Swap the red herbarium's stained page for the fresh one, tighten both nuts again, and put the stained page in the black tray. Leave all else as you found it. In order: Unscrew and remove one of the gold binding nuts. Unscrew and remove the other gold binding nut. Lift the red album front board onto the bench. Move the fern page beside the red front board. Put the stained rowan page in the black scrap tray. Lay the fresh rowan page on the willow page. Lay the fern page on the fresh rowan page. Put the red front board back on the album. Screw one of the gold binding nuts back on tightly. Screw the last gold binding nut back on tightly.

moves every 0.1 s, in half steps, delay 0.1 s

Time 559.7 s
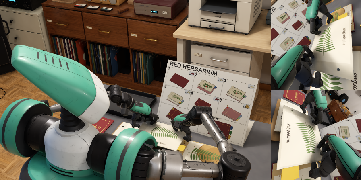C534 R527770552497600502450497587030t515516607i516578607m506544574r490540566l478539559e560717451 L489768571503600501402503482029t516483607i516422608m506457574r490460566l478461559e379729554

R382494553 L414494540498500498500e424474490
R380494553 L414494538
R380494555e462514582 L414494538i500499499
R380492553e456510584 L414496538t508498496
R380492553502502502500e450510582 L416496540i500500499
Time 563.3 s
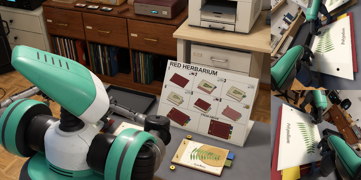C534 R443784595504600508455494589030t515516607i516578608m506544574r490540566l478539559e506721506 L405783615510599506401511487030t515484607i516422608m506457574r490460566l478461559e343717539

hold
R484494500
R486492500 L514498494
R490492498 L510498496
R496492496t506502497 L504498500
R498492494 L500496502
R502492496 L500494502
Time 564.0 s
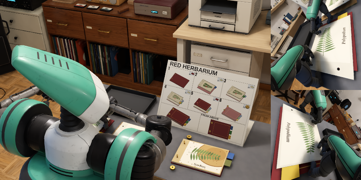C534 R443784594503600509455494589028t518518606i516578608m506544574r490540566l478539559e508721506 L405783615511599506401511487028t517482606i516422608m506457574r490460566l478461559e343718539

R506490494 L496492502t502501498
R510490494t501499498 L492490504
R508494496t499498499 L492492504t500503498
R506498498t496497501 Lt497503501
Rt496497501
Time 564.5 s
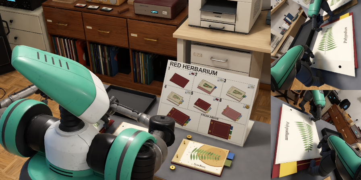C534 R445782593503600509455493589027t519518606i516577608m506544574r490540566l478539559e511721505 L403782616511599506402512487028t519482606i516422608m506457574r490460566l478461559e342717539

Lt497502501
R500494500 L500496500
R500476500 L500478500
R506458496 L508458496
R536454480504498502500e558480486 L536452482500496496500
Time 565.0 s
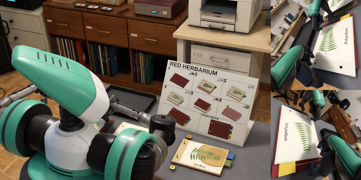C534 R445778593503600509455493589029t516517607i516577608m506544574r490540566l478539559e512720505 L404778616511599506402512487030t516484607i516422608m506457574r490460566l478461559e342716539

R572462464508496506500e596486466 L566462464500492492500
R598474452510496510500e616494444 L590472450502492488500
R604482448510496510500 L600478446502492488500
R606484448510496510500 L600480446502490486500
R606486448508496510500 L600482448500490486500e502498504
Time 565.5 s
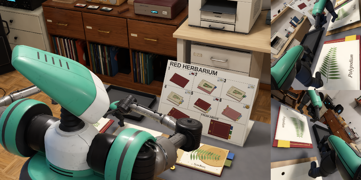C534 R467771582496598518453482587029t516517607i516577608m506544574r490540566l479539559e538718490 L425771604519598508404520480030t516484607i516422608m506457574r490460566l478461559e339712537

R606486448508494510500 L600482448502490486500
R606486448510494510500 L602480448502490488500
R608486448510496508500e568472406 L602482446502490488500
R608488448508496508500 L602484446500492490500
R606490450504496506500 L604488448500494492500
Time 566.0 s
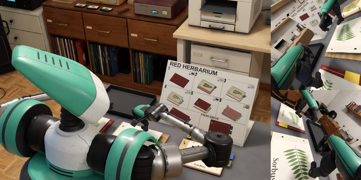C534 R494767569488596526452471583029t516517607i516577608m506544574r490540566l479539559e557713466 L451766591528595511409530472030t516484607i516422608m506457574r490460566l478461559e343716540

R608494452502498504500 L604492450500494494500
R608498454500498502500 L604496450500494498500
R608502454498498502500 L604498452498494502500
R608504454496498500500 L606500452498494504500
R608506456494498498500 L606506454498496506500
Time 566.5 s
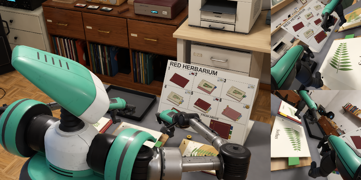C534 R521767556485595526451470582029t516517607i516577608m506544574r490540566l479539559e563709446 L478766578528595511411530467030t516484607i516422608m506457574r490460566l478461559e360731546

R606510458490498496500 L606508454496498508500e606542520
R606512460488500494500 L606510456496498510500e612530518
R606514460488500492500 L606512456496500512500
R606514460488500490500 L606516456496500514500
R606514458486500492500e502490486 L608514456496500514500
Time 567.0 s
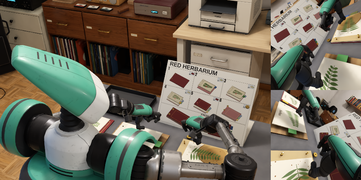C534 R548770545490598518449480584029t516517607i516577608m506544574r490540566l479539559e563708436 L505769566518598507408520465030t516484607i516422608m506457574r490460566l478461559e390739549

R604514460486500492500e502488494 L608514458496500514500
R604514460486500492500 L606514458496500514500
R600514462488500492500 L600514460496500512500
R582512468490500492500 L582512466496500510500
R560508478492500494500 L560508476498500506500
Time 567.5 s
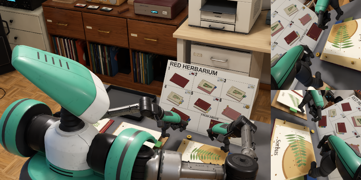C534 R573774534496600507448492585029t516517607i516577608m506544574r490540566l479539559e563707436 L530773555506600503407507464030t516484607i516422608m506457574r490460566l478461559e420737544

R532504488 L532504488
L510502496500500500500
hold
hold
R500512500498502500500 L502512502
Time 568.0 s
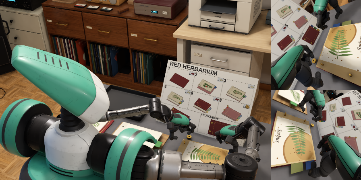C534 R577774532497600505448494585029t516517607i516577608m506544574r490540566l479539559e563707436 L534773553505600502407505464030t516484607i516422608m506457574r490460566l478461559e425736543

R500528500498506500500 L504526504
R498536500498506500500 L504534504498502500500
R498532500498504500500 L502530504
R500524498 L500524502
R500518498500502500500 L500518500
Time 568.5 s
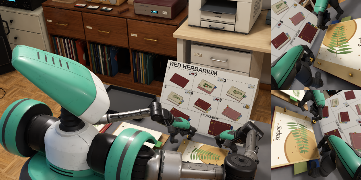C534 R577782532497600503451496587029t516517607i516577608m506544574r490540566l479539559e563709438 L535780554505600501406505465030t516484607i516422608m506457574r490460566l478461559e425737541

R500514500 L500516500
R498514500 L500514500
R500508500
Ri500501500
hold
Li500501500
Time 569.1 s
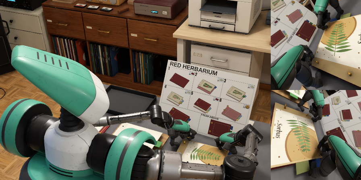C534 R577784532497600504452495588029t516516607i516577607m506544574r490540566l479539559e563710438 L535783554505600502406505465029t516484607i516422608m506457574r490460566l478461559e425738540

Rt499499500
hold
Ri499501501 Li500500499
L500502500
hold
R500502500t500499501 L500502500
Li500500501
Ri499502501
Rt500498500
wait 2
R494502502 L506502498
R488502504 L512502496e510490500
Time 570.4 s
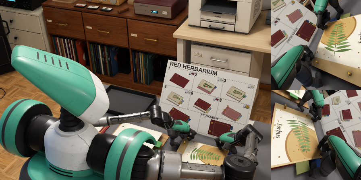C534 R577784532497600504452495588031t515515607i516578608m506544574r490540566l479539559e563710438 L536783554505600502406505465029t516484607i516423607m506457574r490460566l478461559e425738540

R482502506t501500500 L518502492e518486500
R478502508i500501500 L520502490i500498501e520484500
R484504506 L516502492e516486502
R486504506t503502499 L512502494e510488504
R490500506t504503499i500499500 L510498496
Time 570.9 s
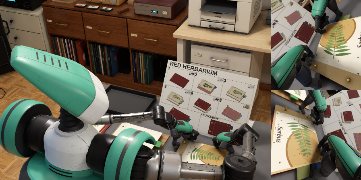C534 R575784533498600503452496588033t512513608i516579608m506544574r490540566l479539559e563710438 L538783552504600502406505465032t512486608i516422608m506457574r490460566l478461559e428735541

R490496506t505504499 L508494496t504497499i499499501
R492488506t506504499 L508488496t505497499
R492480506t506505498 L508480496t505496500i500502500
R490468504t506505497 L508466494t505493499i501506498m500500498r500500498l501500498
R490460504t506505497 L506456492t505489498i502509497m500500497r500500497
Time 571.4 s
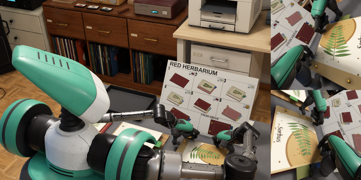C534 R575780533498600503452496587032t514514608i516578608m506544574r490540566l479539559e563709437 L538780553504600502406505465031t511487609i516424608m506457574r490460565l478461559e428734542

R490456504t506505497e502482492 L506452492i501508498m500500497l501499497
R488460504t502503499i500498499m500500499e502484494 L508456494t505498498i499495501m500500502r500500502l500500502
R488474504t501505499i501495499m500500497r500500497l500500498e502488498 L508470494t507498498r500500502l500500502
Rt501508499i501492498l501500497 Lt508498497
Rt503501498i500502500m500500501r500500501l500500501 Lt509497497r500500501l500500501
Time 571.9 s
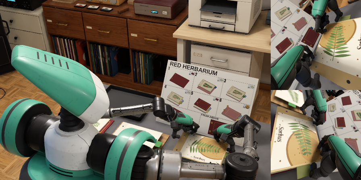C534 R574773533498600503451496587029t512515608i517574607m506544572r490540564l479539558e563706436 L538773553504600502406505465031t510486608i516423607m506457574r490460565l479461559e428731543

Rt504502498l500500502 L508494492t510497497
Rt505502498i499505501l500500502 Lt510497497i500499500
Rt507503497
Rt508504497 Lt509498497
Rt508505496 B500502500
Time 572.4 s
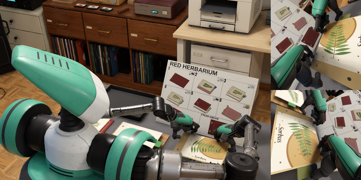C534 R575773533498600503452496587033t513513608i516578607m506544574r490540566l479539559e563706436 L538773553504600502406505465030t514484607i516422607m506456574r490460566l479461560e428731543

Rt508505496 B503509500
Rt508506496 Li500500501 B506520500
Lt509498497 B510533499
Rt507505495 B514545499
Rt507505495 B517555499
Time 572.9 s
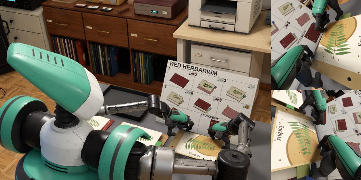C534 R567773541497600504452496587031t515515608i516578607m506544574r490540566l479539559e554706444 L529773562504600502406504466030t515484607i516422608m506456574r490460566l479461560e419731553

Rt507505495 B518560500
B519563499
B519563499
B518560499
Li499501499 B516552500
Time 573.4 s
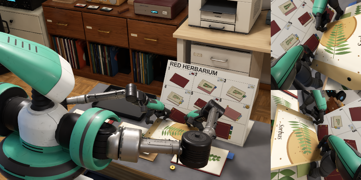C534 R543773564498600503452496587029t515516607i516578607m506544574r490540566l479539559e530706467 L505773585504600502406505466030t515484607i516422608m506456574r490460566l479461560e395731576

Li500501499 B514543500
Lt510497496 B510532500
Rt507503495 B506519499
hold
L518490480
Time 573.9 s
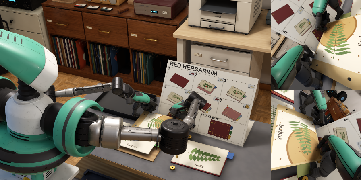C534 R532773575498600503452497588029t516517607i516578607m506544574r490540566l479539559e520706477 L494773596504600502406505466029t515484607i516423607m506456574r490460566l479461560e385731586

hold
hold
Li499499501
hold
hold
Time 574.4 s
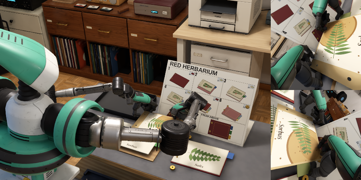C534 R533773574498600503452496588029t516517607i516578607m506544574r490540566l479539559e520706477 L495773596504600502406504466030t515484607i516422608m506456574r490460566l479461560e385731586

Rt506502496 Lt509498496
hold
hold
R474478518 L506472494
R462462530t505502496 L494456506500498498500
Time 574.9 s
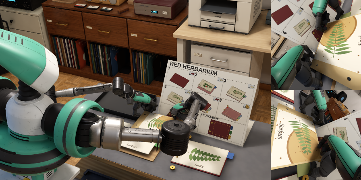C534 R533772575498600503452496588029t516517607i516578607m506544574r490540566l479539559e520706477 L495772596504600502406504466030t515484607i516422608m506456574r490460566l479461560e385731587

R434462550 L468460528500500496500
R410478566500502500500t505501496 L442478544
R392488576500502498500 L426490556496500496500t508498497
R388492578500504496500e496500556 L422494558496500494500
R388492576e494496564 L422496558496500494500i500501500
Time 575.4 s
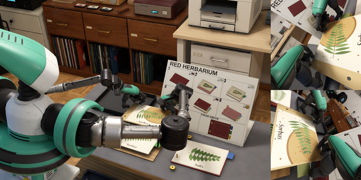C534 R516768589500600503453498588030t515516607i516578607m506544574r490540566l479539559e520706486 L478768610506600501406507467030t515484607i516422608m506456574r490460566l479461560e368732594

R390492576498502498500 L424496558496500494500i500501499
R396492582498502498500t505502496 L430494566496500494500
R406492592500504496500 L440494576498502494500
R424494602500504496500 L458496588
R442494610e454498610 L476494596498500496500
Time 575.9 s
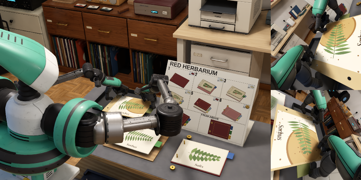C534 R496767610503600500454501589030t515516607i516578607m506544574r490540566l479539559e516706507 L459769631510600500405509469029t515484607i516423607m506456574r490460566l479461560e352731597

R460492616500502498500 L494494600
R470496612 L502496596498500496500
R468508588502502498500 L502506574
R464518560 L498516544500498496500t507498497
R470514532 L502510516
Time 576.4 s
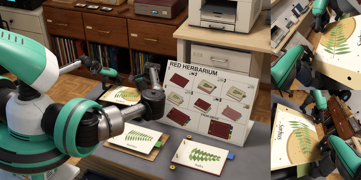C534 R492769632504600499454503589030t515516607i516578607m506544574r490540566l479539559e502708529 L454772654512599498405510470029t515484607i516423607m506456574r490460566l479461560e359727598

R478502514502502500500
Rt504501497
hold
hold
hold
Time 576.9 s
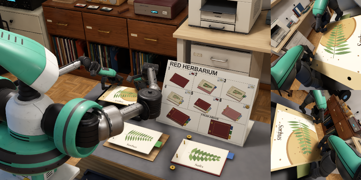C534 R491770633505600500455502589030t515516607i516578607m506544574r490540566l479539559e501709530 L454772655512599498405511469029t515484607i516423607m506456574r490460566l479461560e359727598

R484512502502502500500 L516510486
R486526498504500498500t505502497 L518526482502498496500
R486538498 L518538482e500514492
R484538502 L516536488i500499501
R482536504 L514532490
R482528506 L514524490t506499497
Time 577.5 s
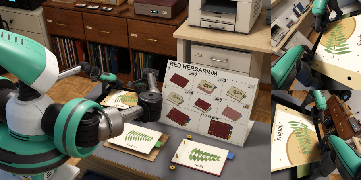C534 R491778632506600501454502589030t515516607i516578607m506544574r490540566l479539559e500713529 L454781654513599499406512469029t515484607i516422607m506456574r490460566l479461560e359731596

R484514506 L516510490
hold
hold
L516494490500500498500
hold
hold
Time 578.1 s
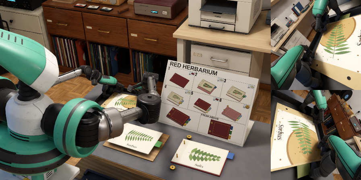C534 R491781632506600501454502589030t515516607i516578607m506544574r490540566l479539559e499714530 L454784654513599500406512469029t515484607i516422608m506456574r490460566l479461560e359731596

R490496502 L510494494
R494496500 L506494496
R498494500500502500500t505502497 L504492498
R500492498 L504490498t505500498
R504490496 L502490498t504501498
R508492496t502500498 L502490498
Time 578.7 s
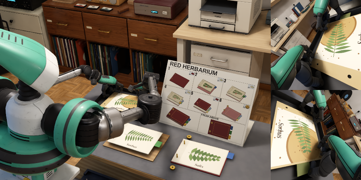C534 R492780631506600501454502589028t518518606i516578607m506544574r490540566l479539559e501714528 L453783654514599499406513469028t518482606i516422608m506456574r490460566l479461560e359731596

R506494498t500499498 Lt501502499
R502496498 L502494500
Rt498497499 Lt500503499
Rt497497500 Lt497502500
Rt497497501 Lt496501500
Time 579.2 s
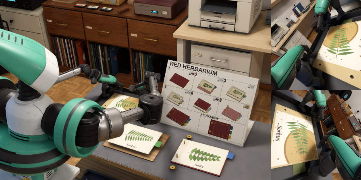C534 R493780631506600501455501589027t518519606i516578607m506544574r490540566l479539559e501714528 L454782654514599499406513469029t520483606i516422608m506456574r490460566l479461560e359731596

hold
R500488500e504488500 L500490500
R500470500e508480498 L500470498t499501500
R502452496502500500500e516476490 L500452494
R502442488504500502500e524476480 L500440488502500498500
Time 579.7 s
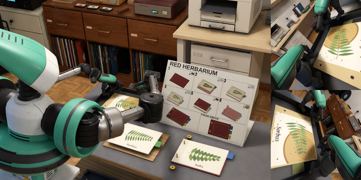C534 R493776631506600502455501589029t516516607i516578607m506544574r490540566l479539559e503710527 L454778654514599500406513469030t516484607i516422608m506456574r490460566l479461560e357730597

R506448464508500506500e542482448 L504444464502504492500
R514462430516498514500e562496406 L510458432506510486500
R520478400522498518500 L514472404506514484500
R524484390524498520500 L516474394508516482500
R522488390522498520500 L516476394506516484500
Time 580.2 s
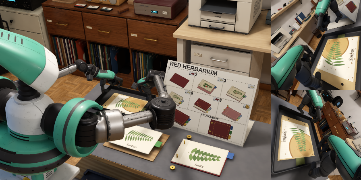C534 R496766616498599515455486588029t516516607i516578607m506544574r490540566l479539559e516709502 L456767639523597503406523476030t516484607i516422608m506456574r490460566l479461560e345733596

R522494392518498516500 L516484394506514488500
R522502394510498512500 L518494394504512494500
R526508396 L522502394502510502500
R526516398494500500500 L526508396498506510500
R526522402486500496500 L528516398496504518500
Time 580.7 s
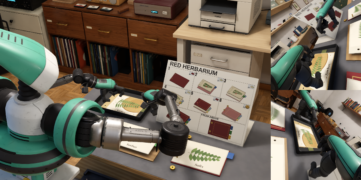C534 R501765589488596526456472585029t516516607i516578607m506544574r490540566l479539559e519708474 L460764612529596505405529487030t516484607i516422608m506456574r490460566l479461560e342738592

R526526406478500492500 L528522402496502524500e550508500
R524528408476498490500 L530528406496502526500e560506500
R522526420478498488500 L526524418498500524500
R518522438482500490500 L520520434498500520500
R510514460486500494500 L512510458498500514500
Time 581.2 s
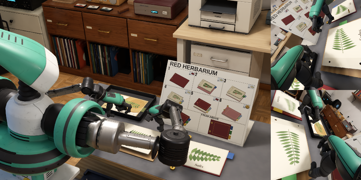C534 R507771566496600509454490588029t516516607i516578607m506544574r490540566l479539559e518702461 L466770588509600502401510488030t516484607i516422608m506456574r490460566l479461560e356740591

R504506482 L506506482
hold
hold
hold
R502516500500502502500 L500516498
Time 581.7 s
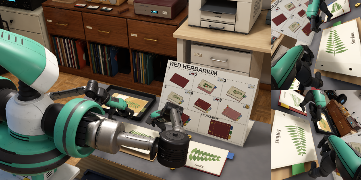C534 R508773563498600505454495589029t516516607i516578607m506544574r490540566l479539559e518702460 L467772585505600501401505488030t516484607i516422608m506456574r490460566l479461560e358740590

R502532500498502502500 L502532498500498500500
R502536500 L502536498
R502526500 L500528500
R500520498 L498522500
R500516498 L498518500
